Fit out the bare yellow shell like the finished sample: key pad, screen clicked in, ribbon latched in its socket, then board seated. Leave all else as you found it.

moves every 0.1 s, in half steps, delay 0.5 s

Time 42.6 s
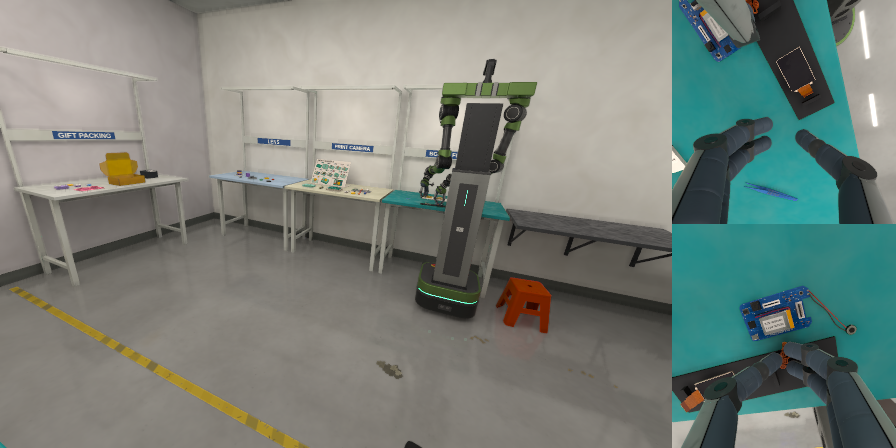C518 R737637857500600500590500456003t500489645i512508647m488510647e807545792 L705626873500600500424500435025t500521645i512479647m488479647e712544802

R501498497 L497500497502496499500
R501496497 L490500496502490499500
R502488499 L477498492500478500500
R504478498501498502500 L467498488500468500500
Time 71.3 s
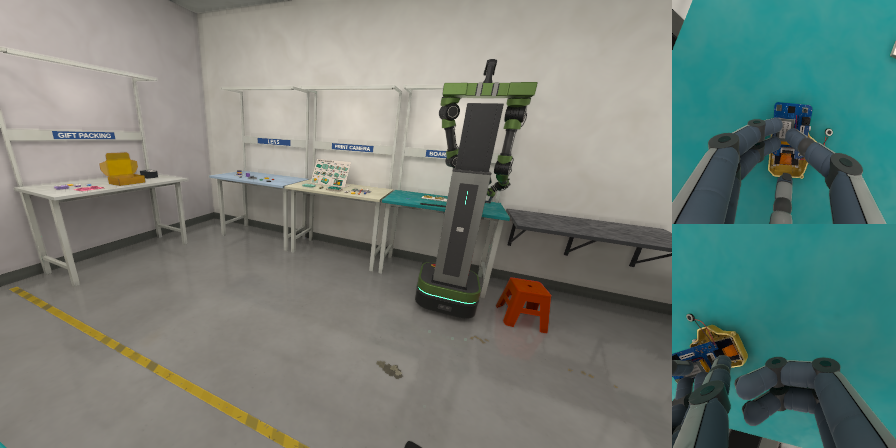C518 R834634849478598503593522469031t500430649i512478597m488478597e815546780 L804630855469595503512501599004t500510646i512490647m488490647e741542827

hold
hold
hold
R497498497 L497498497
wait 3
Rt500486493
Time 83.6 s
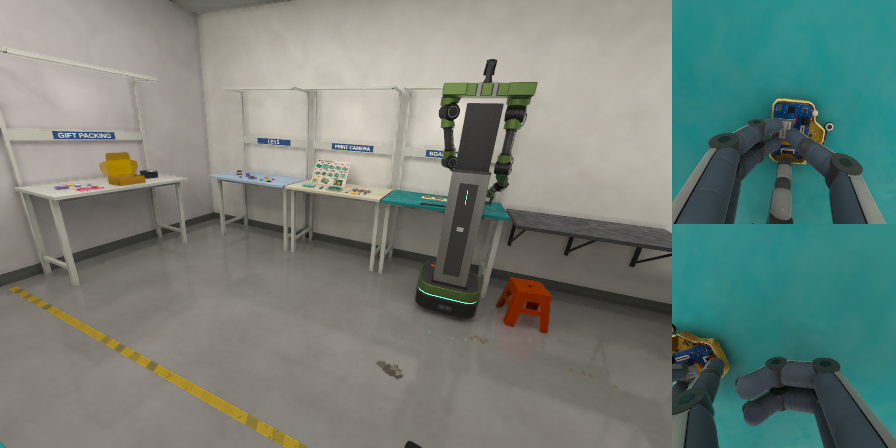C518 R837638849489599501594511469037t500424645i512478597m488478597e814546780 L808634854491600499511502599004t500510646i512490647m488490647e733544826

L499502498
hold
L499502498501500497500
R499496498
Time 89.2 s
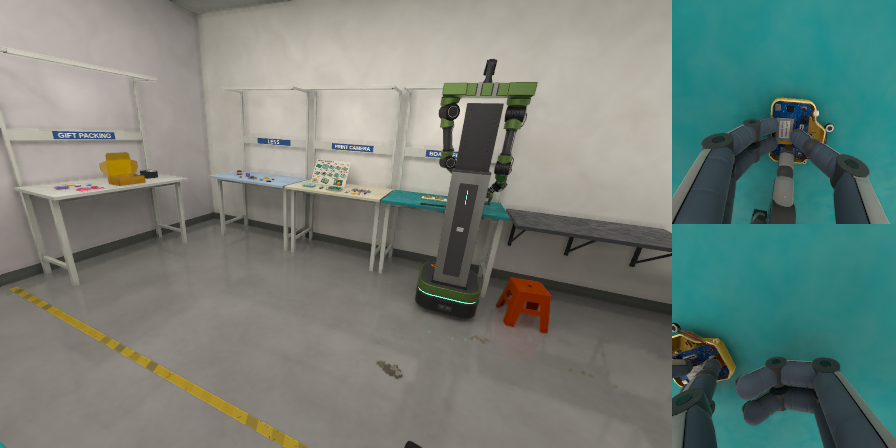C518 R834639849489599501595511469040t500421643i512478597m488478597e814546779 L808635854499600499511501599013t500515646i512486646m488486647e728545826

R506486498
R511486495
R515488494499500498500
R513492495
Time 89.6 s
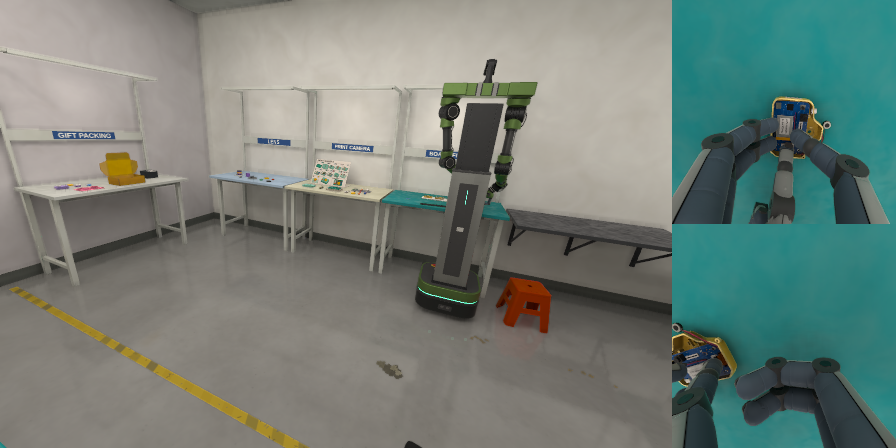C518 R834638849488599501594512469038t500423644i512478597m488478597e814546779 L808632854499600499511501599013t500515646i512486646m488485647e727545826

hold
hold
hold
hold
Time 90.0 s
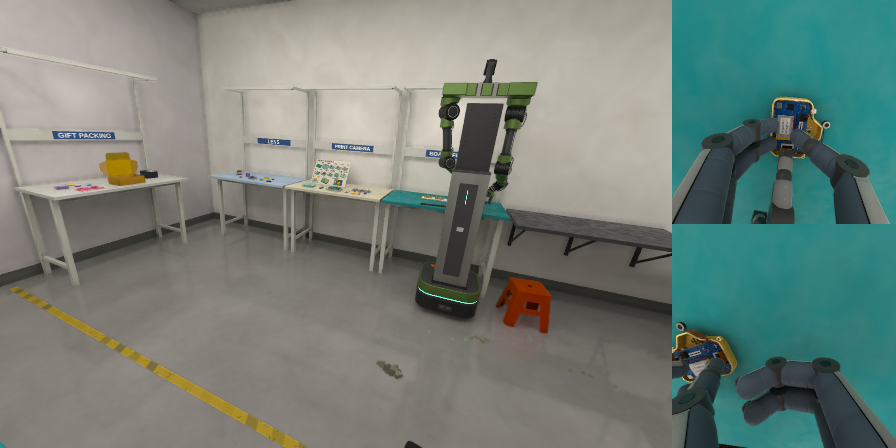C518 R835637849488599501594512468037t500425645i512478597m488478597e814546779 L808632854498600499511501599013t500515646i512486646m488485647e727545826

R494502500
R488504503
R482506503
R482508503503500501500
R486512502502500499500
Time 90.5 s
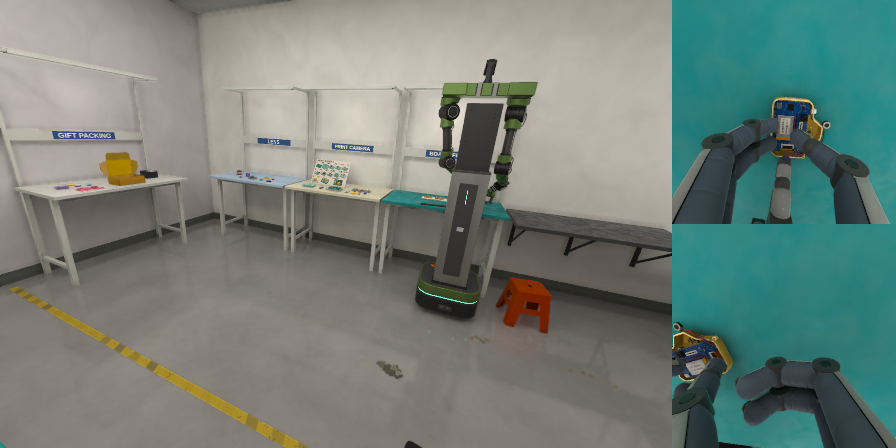C518 R837636848489599501594511469037t500425645i512478597m488478597e814546779 L808632854498600499511501599013t500515646i512486646m488485647e727545826

R492514501
R496514500498500496500
R497514499498500494500
R499514498497500493500
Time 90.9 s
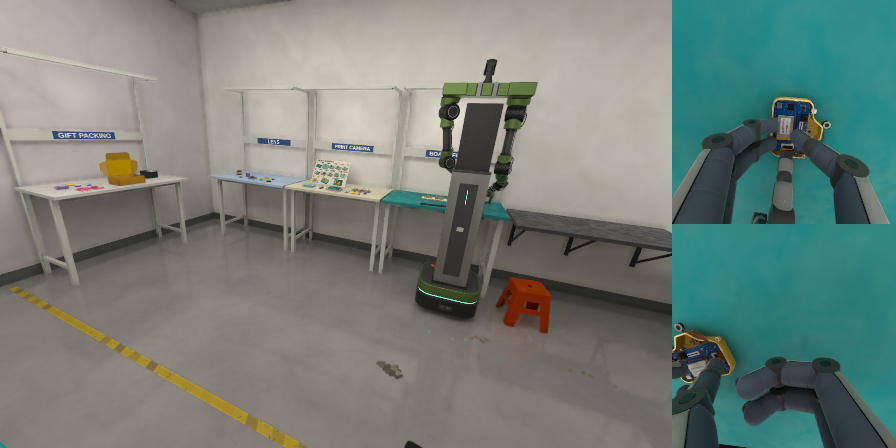C518 R834637849488599501594511468037t500425645i512478597m488478597e814546779 L808632854499600499511501599013t500515646i512486646m488485647e727545826

R499514498
hold
hold
hold
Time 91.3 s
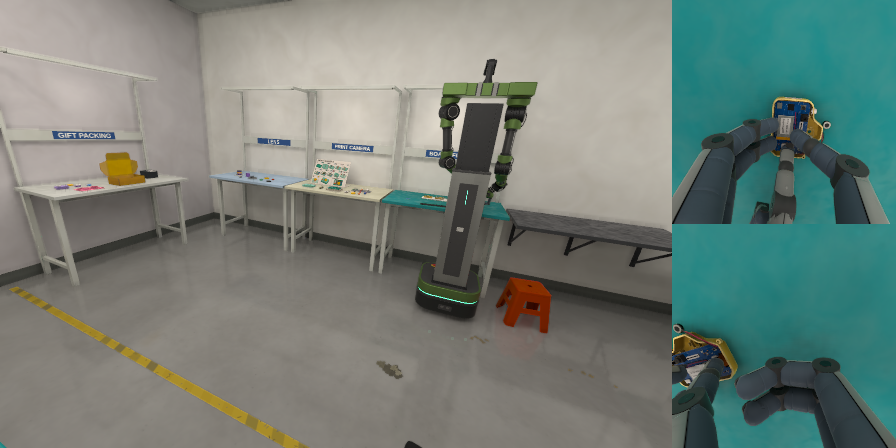C518 R834639849489599501594511469039t500423644i512478597m488478597e814546779 L808632854498600499511501599013t500515646i512486646m488485647e727545826

R497508497
R497504497498500494500
R497498497498500496500
R497494497499500498500
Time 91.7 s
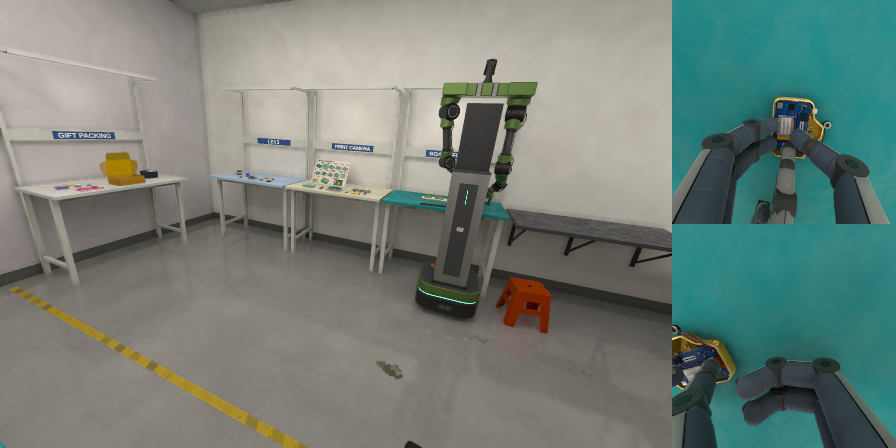C518 R834639849489599501594511469041t500420643i512478597m488478597e814546779 L808632854499600499511501599013t500515646i512486646m488485647e727545826

hold
R498498496499500498500
R500502496
R502506495498500496500
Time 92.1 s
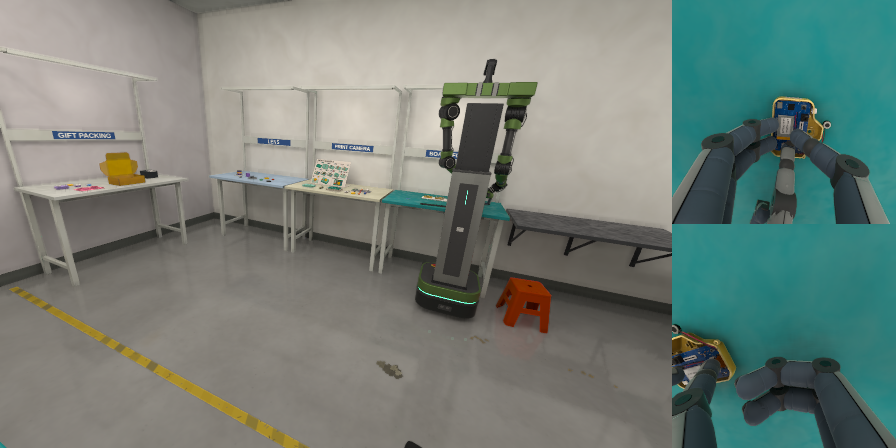C518 R834639849489599501594511469041t500421643i512478597m488478597e814546779 L808632854499600499511501599013t500515646i512486646m488485647e727545826

R505510496498500494500
R505514496497500493500
R505514496
R503514497
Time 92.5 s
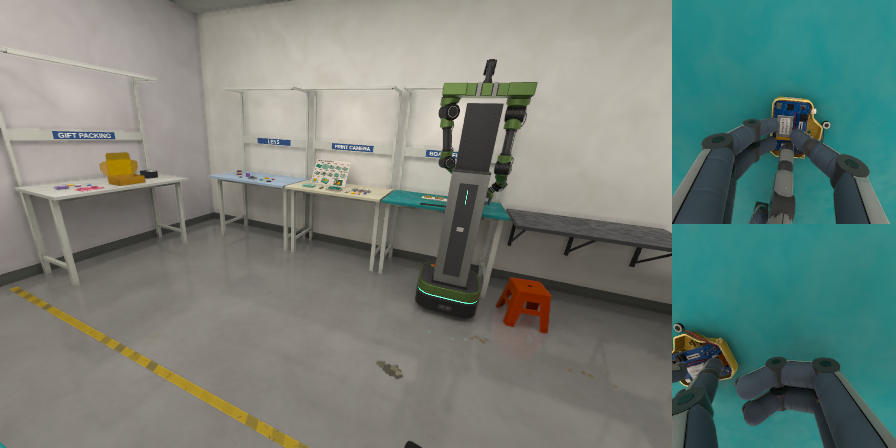C518 R834639849488599501594511469039t500423644i512478597m488478597e814546779 L808632854499600499511501599013t500515646i512486646m488485647e727545826

hold
R498512496497500493500
hold
R498510496
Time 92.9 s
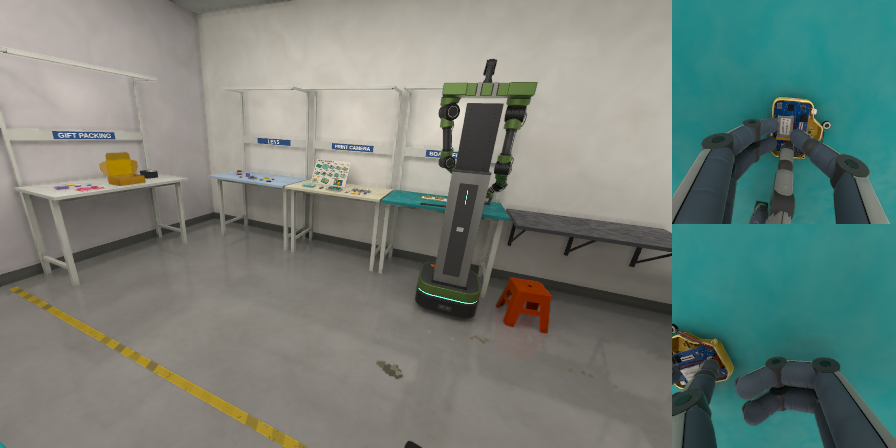C518 R834640849490599501594510469043t500418642i512478597m488478597e814546779 L808632854499600499511501599013t500515646i512486646m488485647e727545826

hold
hold
hold
R497506497498500494500
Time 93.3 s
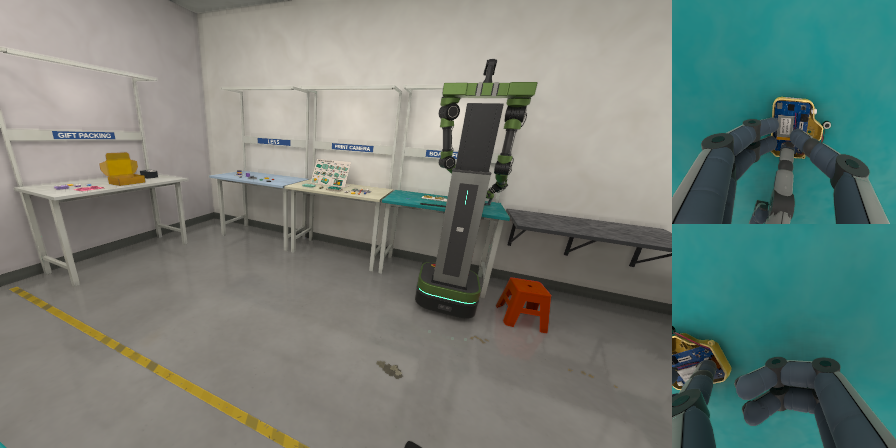C518 R835640849489599501594511469044t500417641i512478597m488478597e814546780 L808632854499600499511501599013t500515646i512486646m488485647e727545826

R495504498
R493500499498500496500
R494498500498500496500
R494496500499500498500
R496494500
R496492500500500500500
R497492499
R498494501
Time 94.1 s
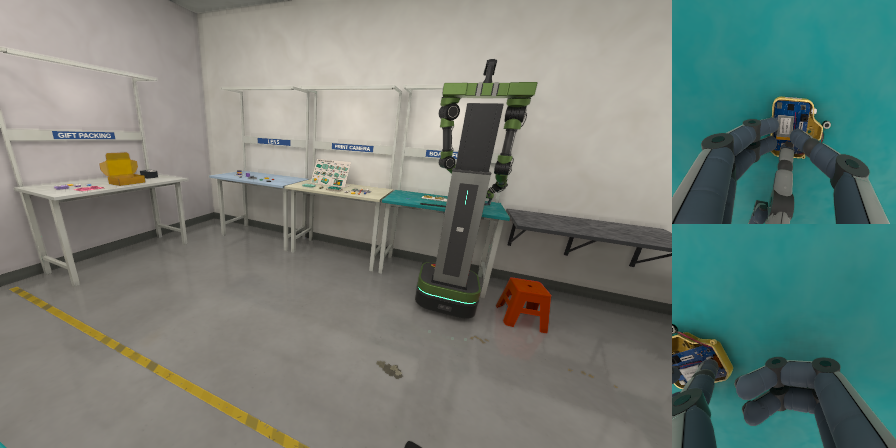C518 R834639849488599501594511469042t500420643i512478597m488478597e814546779 L808632854499600499511501599013t500515646i512486646m488485647e727545826

hold
hold
R499498498
hold
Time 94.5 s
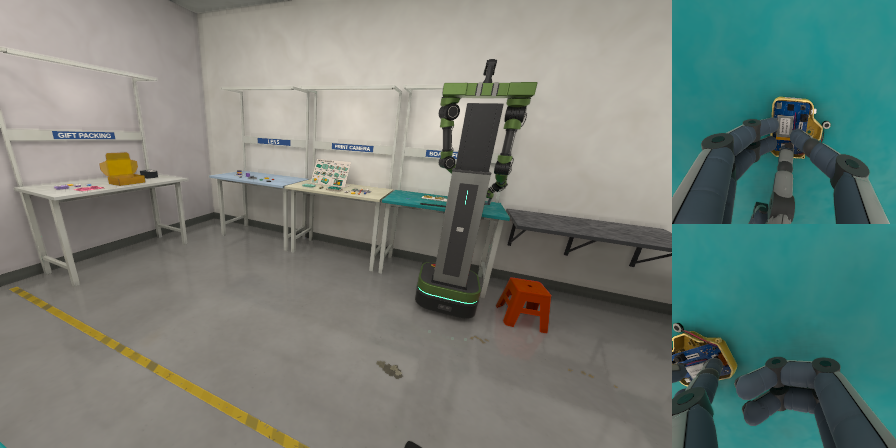C518 R834638849488599501594512469038t500424645i512478597m488478597e814546779 L808632854499600499511501599013t500515646i512486646m488485647e727545826

R499496498 L499504498
R501492497 L499508498499498498500
R507490497 L499512498
R513492495501500497500 L497514499
R515494494 L497512499
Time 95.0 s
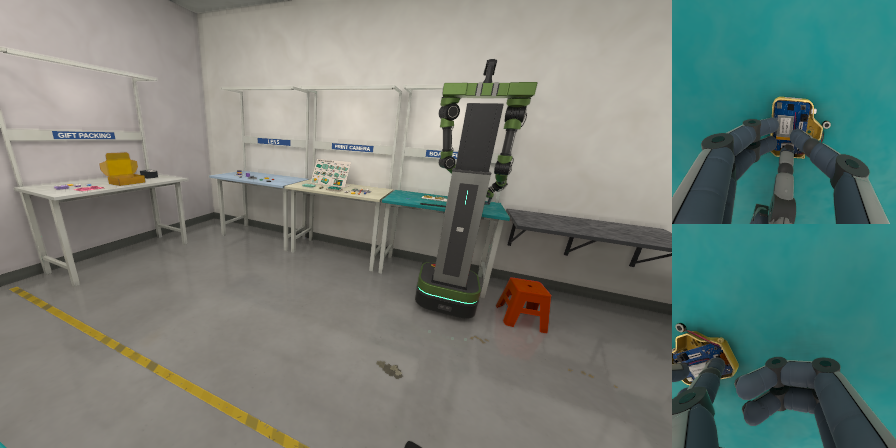C518 R834638849488599501594512469037t500425645i512478597m488478597e814546779 L808632854499600499511501599013t500515646i512486646m488485647e727545826

R511496495 L498508501
L500504500501500497500
hold
hold
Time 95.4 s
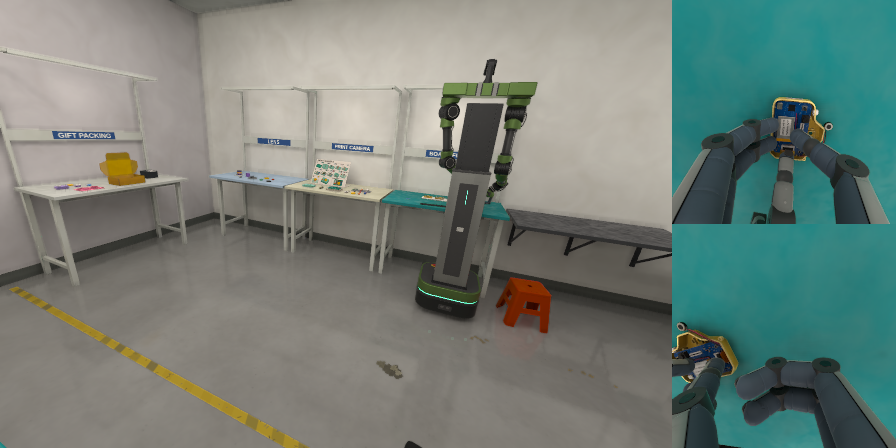C518 R835637849488599501594511468037t500425645i512478597m488478597e813546778 L808634854499600499510501599013t500515646i512486646m488485647e728545826

hold
R499502498 Lt500495500i500504500m500505500
R499506498
R499508498 Lt500494500i500504500m500505500
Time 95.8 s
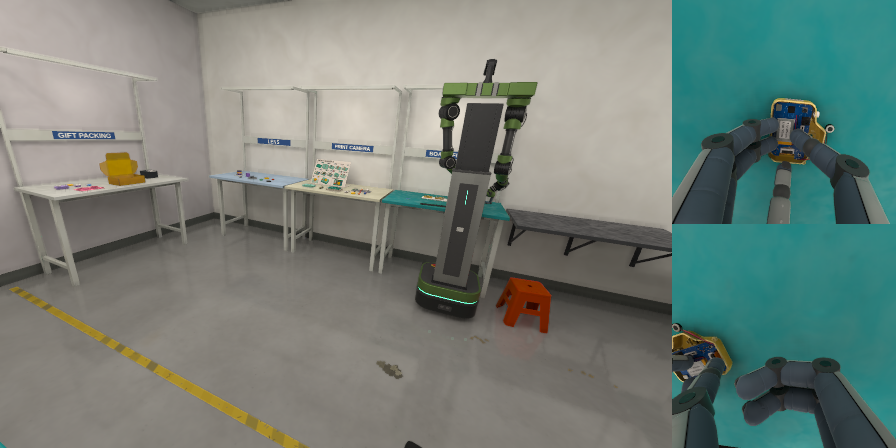C518 R837636848489599502594511469037t500425645i512478597m488478597e813546779 L808635854500600499510501600013t500515646i512486646m488486647e728545826

R499508498 Lt500494500i500504501m500506500
Lt500494499i500504500m500506499
Lt500498499i500501500m500502499
Lt500491495i500506496m500508496
L497504499t500483491i500512494m500514493
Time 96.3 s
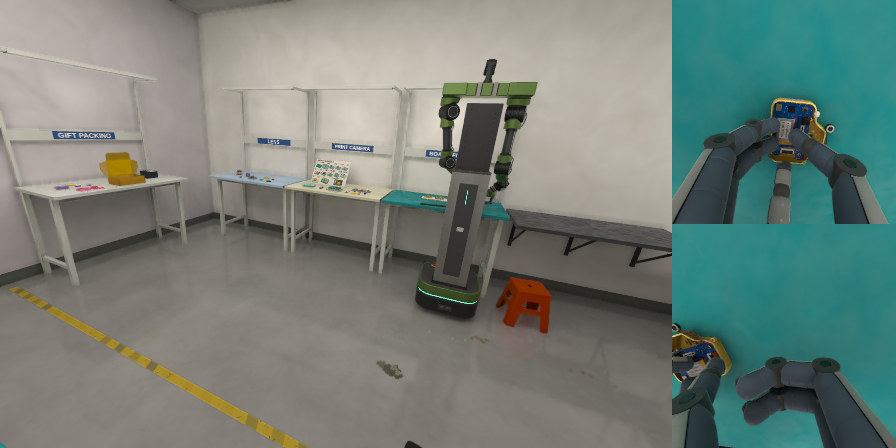C518 R837637848489599502594511469037t500425645i512478597m488478597e814546779 L808635854500600499510501599007t500512646i512489646m488489647e728545826

Lt500478488i500516492m500518491
hold
hold
hold
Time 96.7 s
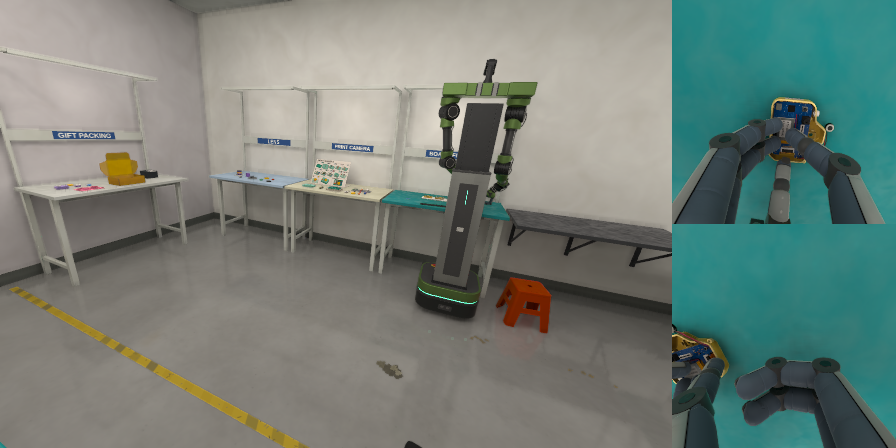C518 R837638848489599502594511469037t500425645i512478597m488478597e814546779 L808635854500600499510501599004t500510646i512490647m488490648e728545826

L497502499501500502500
L499500498502500504500
L501498497501500508500
L501496497502500510500
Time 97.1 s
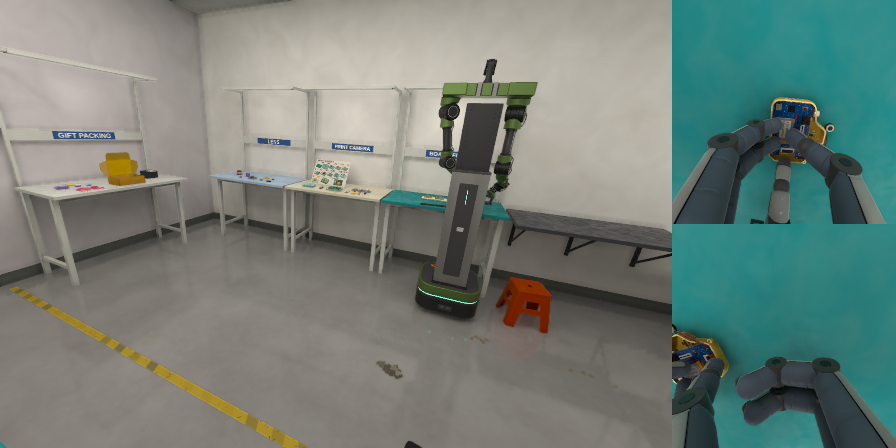C518 R837638848489599502594511469037t500424645i512478597m488478597e814546779 L808635854500600499510501599004t500510646i512489647m488490647e728545826

L502496499502500510500
L502496499502500510500
R497496499 L504496498502500510500
R497492499 L501496497502500510500
R497490499 L501498497502500510500
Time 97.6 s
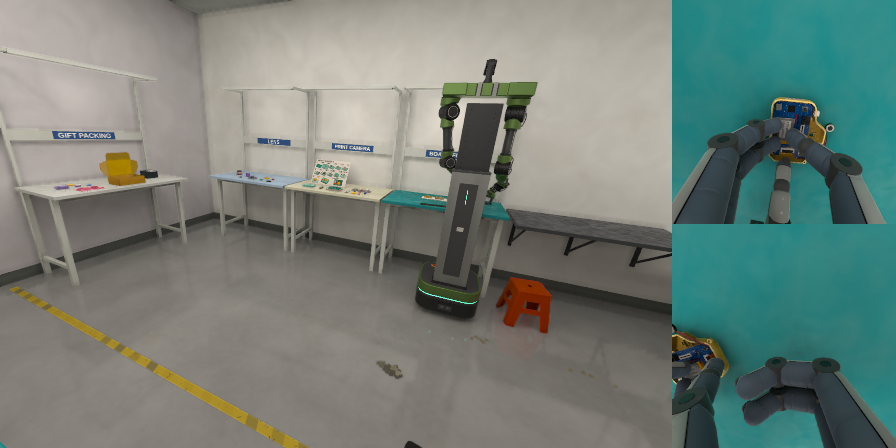C518 R837638848489599502594511469037t500424645i512478597m488478597e814546779 L808635854498600500510501599004t500510646i512489647m488490647e730545826

R499488498
R499490498
L497500499501500502500
hold
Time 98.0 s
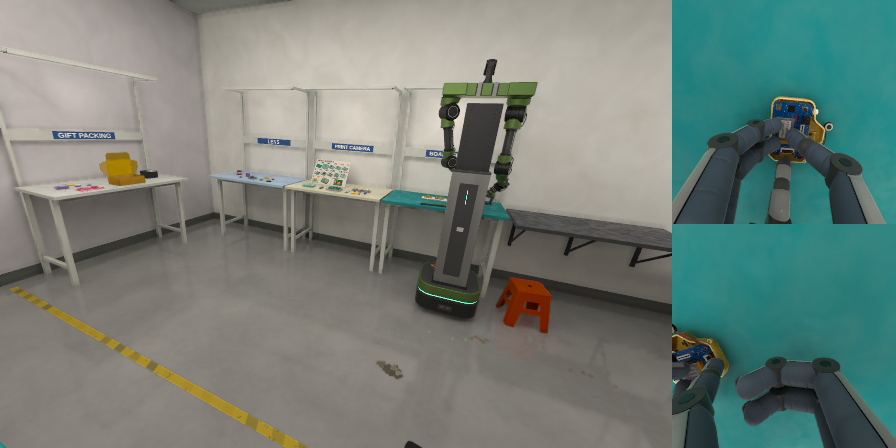C518 R837638848489599502594511469037t500425645i512478597m488478597e814546779 L809635854492600501510500600004t500510646i512489647m488490647e734544826

hold
R494500500
R488502503
R484504502498500501500
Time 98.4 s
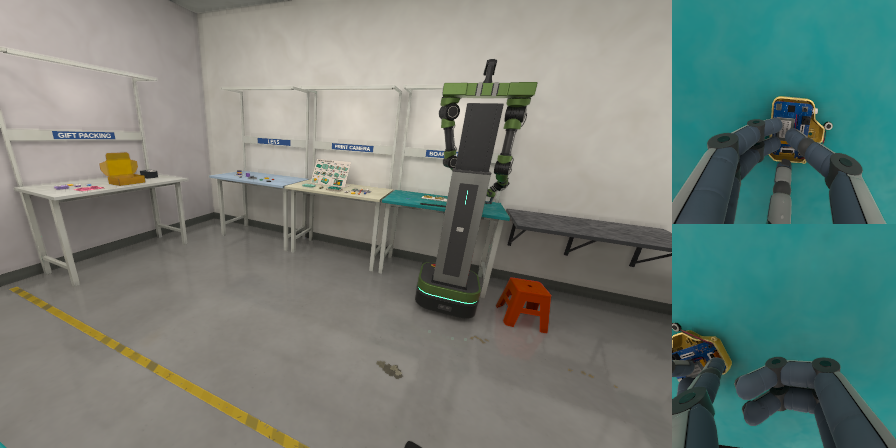C518 R837636848489599502594511469037t500425645i512478597m488478597e813546778 L809634854488599501510500600004t500510646i512489647m488490647e735544826

R481506501 L497500499500502500500
R486508502
R492510501
R499512498
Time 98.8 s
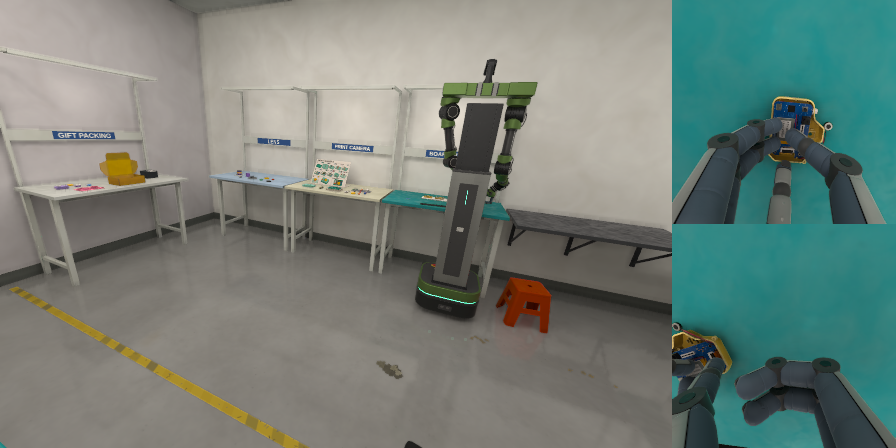C518 R837636848489599502594511469037t500425645i512478597m488478597e813546778 L809634854488599501510500600004t500510646i512489647m488490647e736544826

R503512497500500496500
R505512496
R505512496498500494500
R503514497498500494500
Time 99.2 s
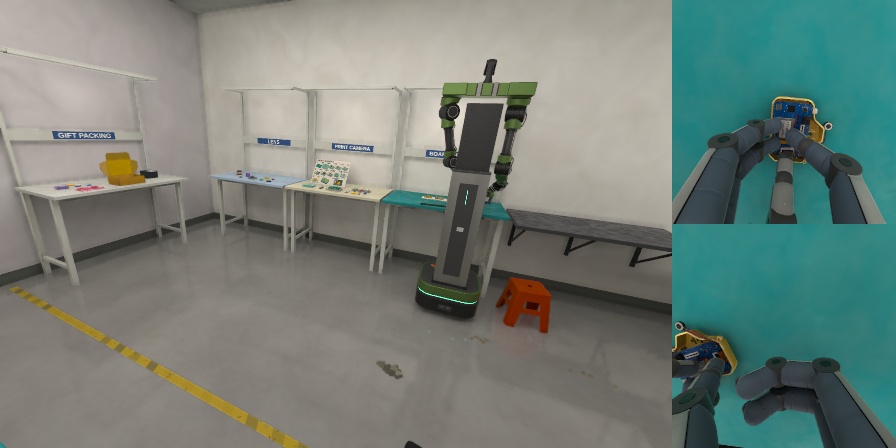C518 R834637849489599501594511468037t500425645i512478597m488478597e814546778 L809634854488599501511500599004t500510646i512489647m488490647e735544826

R501512497497500493500
hold
hold
hold
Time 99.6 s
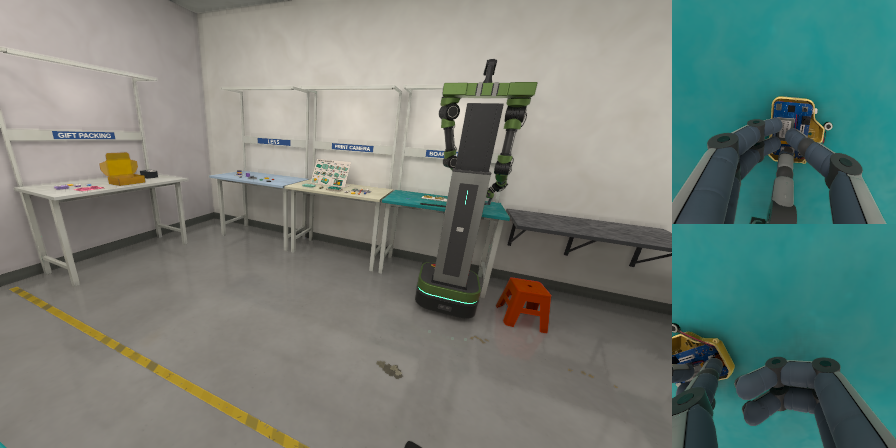C518 R835639849489599501594511469040t500422644i512478597m488478597e814546779 L809634854488599501511500599004t500510646i512489647m488490647e735544826

hold
L497500499499500498500
R497510497 L496502500500500494500
L496502500499500492500
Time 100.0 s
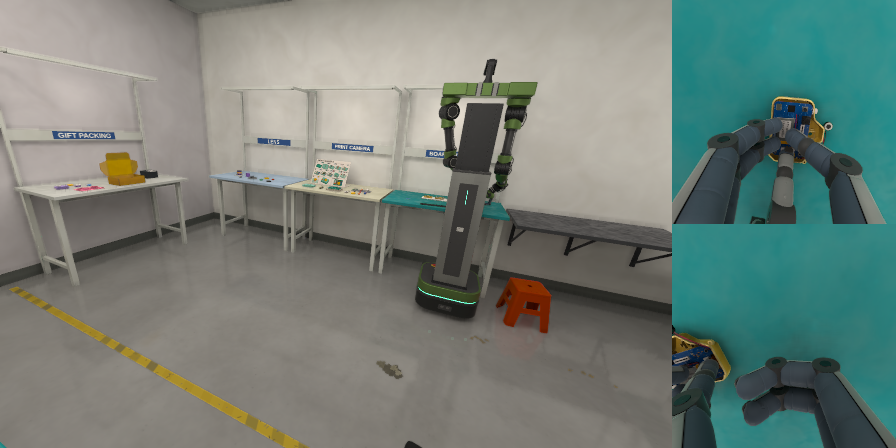C518 R835639849489599501594510469043t500419642i512478597m488478597e814546779 L809634854488599501511500599004t500510646i512490647m488490647e735544826

R497510497 L496502500499500492500
L496502500499500492500
R497510497 L496502500498500490500
L496502500498502490500
L496502500499502492500
hold
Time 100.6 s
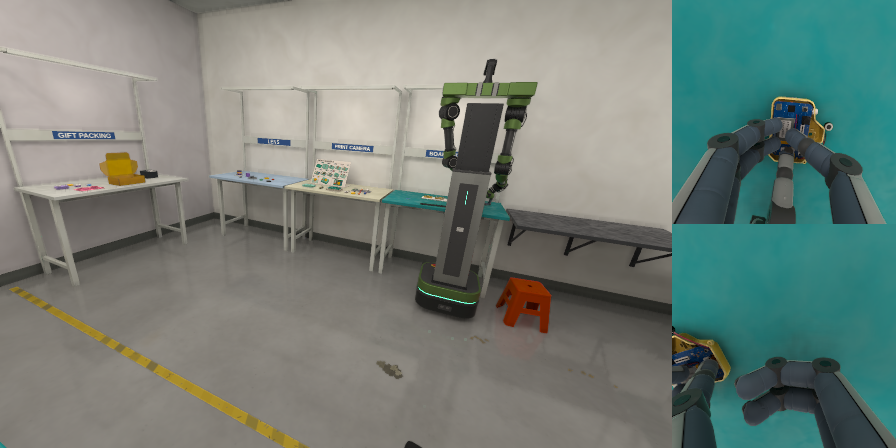C518 R835639849489599501594511469043t500419642i512478597m488478597e814546779 L809635854492600501511500599004t500510646i512490647m488490647e733544826

R497510497 L497500499501500497500
L497500499
hold
hold
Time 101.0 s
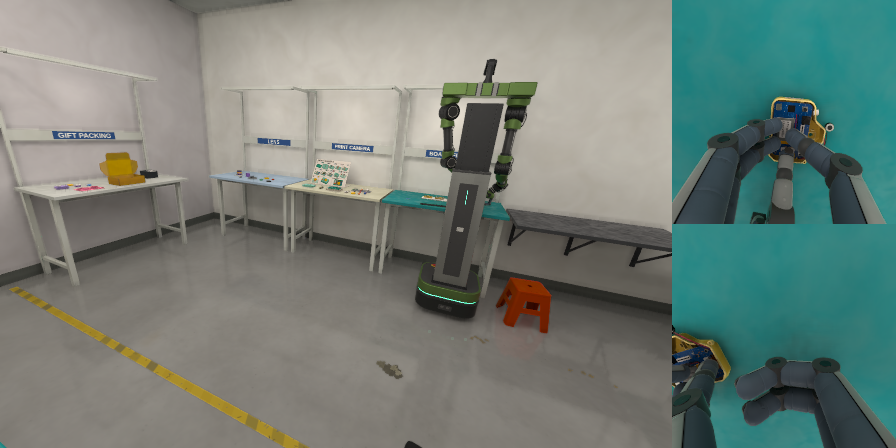C518 R835640849489599501594511469043t500419642i512478597m488478597e814546779 L808635854497600500511500599004t500510646i512489647m488490647e729545826

Lt500481489i500515493m500516492
Lt500490494i500508496m500508496
Lt500501499i500499499m500500499
Lt500504500i500496500m500496500
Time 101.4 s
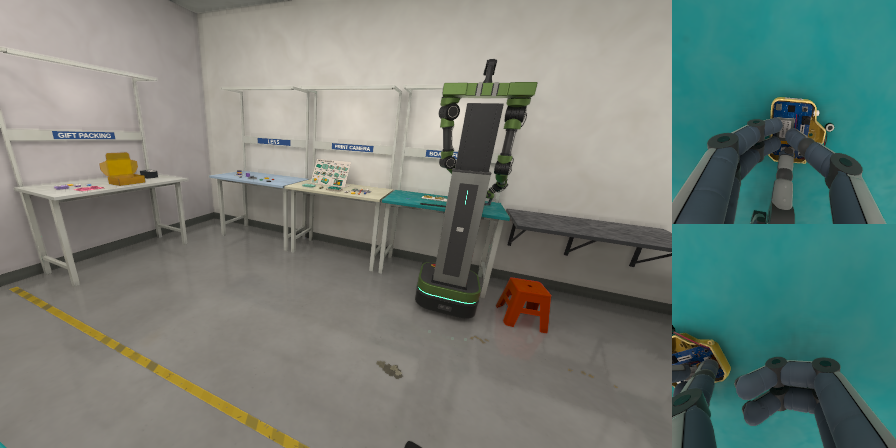C518 R835640849489599501594511469043t500419642i512478597m488478597e814546779 L808635854499600500511500599004t500510646i512490647m488490647e728545826

Lt500505500m500495500
hold
Lt500502500m500498500
hold
hold
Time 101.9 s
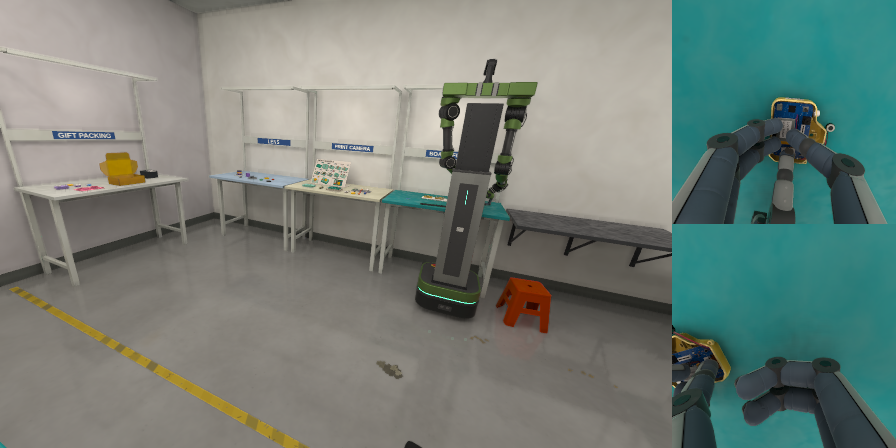C518 R835640849489599501594511469043t500419642i512478597m488478597e814546779 L808635854499600500511500599005t500511645i512490646m488490646e728545826

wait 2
L500498500
L500494500
L498486501
L497484499
R497508497 L497484499
R495504498498500494500 L497490499
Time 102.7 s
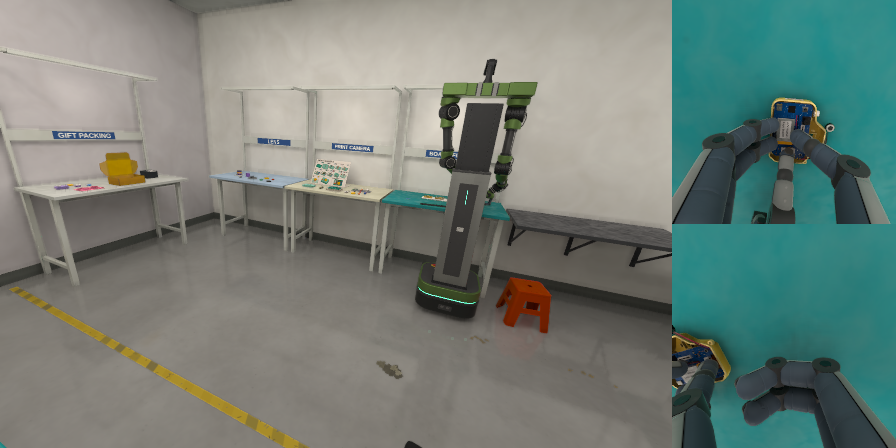C518 R835640849489599501594511469043t500419642i512478597m488478597e814546779 L808635854499600500511500599013t500516645i512486646m488486646e728545826

R493502499498500496500
R493498499
R493496499499500498500
R494494500
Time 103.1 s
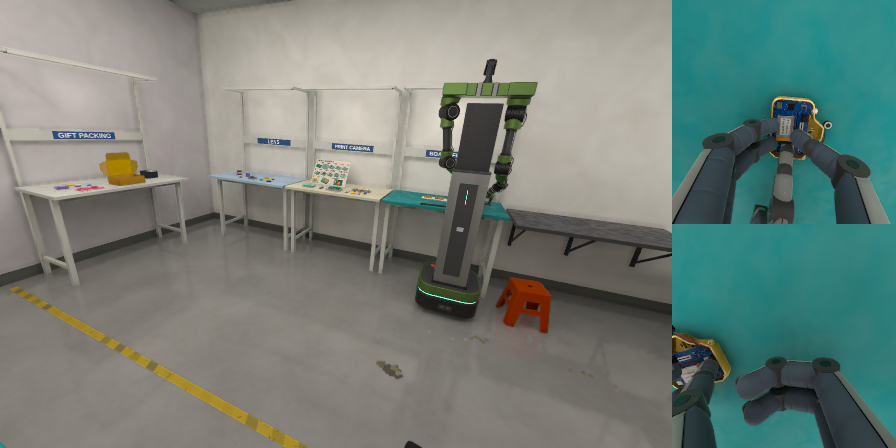C518 R835640849489599501594511469043t500419642i512478597m488478597e814546779 L808633854499600500511500599013t500516645i512486646m488486646e727545826

R494492500500500500500
R497488499
R503486497
R509486496499500498500
